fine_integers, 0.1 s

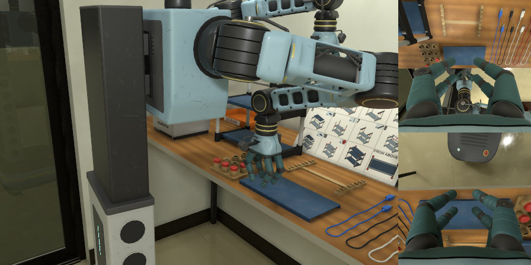R 285 -53 863, 0 0 -100, -11 99 0, 26, tips 19 -21 131, 19 21 131, -19 22 131, -19 -21 131. L 483 -29 1122, 0 0 -100, 11 -99 0, 31, tips 19 23 131, 19 -23 131, -19 -23 131, -19 23 131. Base. Camera -300 -786 1297, 44 84 -31, 89 -46 1
28498,-5284,86275,-1757,31328,-19,2615,1854,-2114,13081,1857,2121,13099,-1857,2162,13087,-1857,-2147,13110,48259,-2907,112193,31324,1783,75,3059,1858,2329,13086,1857,-2350,13088,-1857,-2309,13101,-1857,2326,13114,0,0,0

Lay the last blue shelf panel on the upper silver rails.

28510,-5846,85240,-1752,31323,-27,2607,1854,-2192,13067,1857,2156,13044,-1857,2101,13120,-1857,-2148,13115,48251,-3091,109849,31316,1786,82,3099,1858,2374,13082,1857,-2360,13082,-1857,-2293,13094,-1857,2363,13108,-7,-18,0
